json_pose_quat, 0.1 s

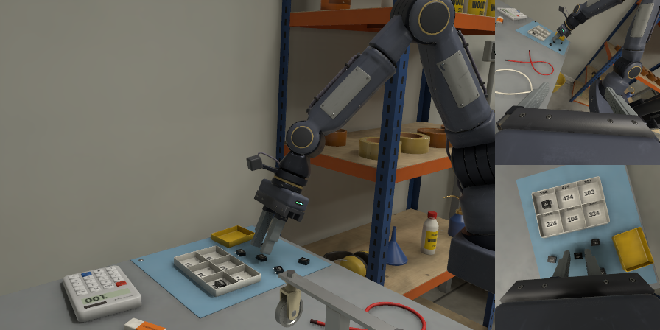R 441 -499 35, 38 -15 -91, -37 -93 0, 28. L 408 40 220, -29 -87 -40, -91 12 40, 110. Camera 1115 14 414, -75 -62 -25, -64 77 2
{"right": {"position": [0.441, -0.499, 0.035], "rotation": [0.040, 0.960, -0.182, 0.207], "gripper": 0.028}, "left": {"position": [0.408, 0.040, 0.220], "rotation": [0.504, 0.630, -0.553, 0.210], "gripper": 0.110}}

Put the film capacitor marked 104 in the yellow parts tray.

{"right": {"position": [0.442, -0.498, 0.022], "rotation": [0.039, 0.960, -0.182, 0.208]}}
